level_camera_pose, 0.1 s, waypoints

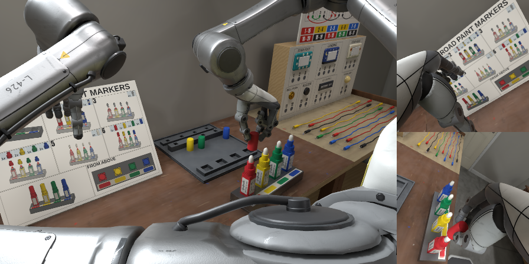R 144 323 650, 1 100 2, 92 -1 38, 15, tips 16 36 133, 26 67 135, 6 68 135, -11 47 60. L -251 256 556, 0 100 0, 61 0 -79, 104, tips 9 10 133, 25 -112 135, 7 -113 135, -11 -113 131. Base. Camera 530, 1 44 90, 100 -3 0
R536581413501600502592499538015t500500500i500500500m500500500r500500500 L437564389500600500561500421104t500500500i500500500m500500500r500500500 B500500500

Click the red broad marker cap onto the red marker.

R536582412501600501592499538001t501525489i498488496m500488495r500499500 B500501500
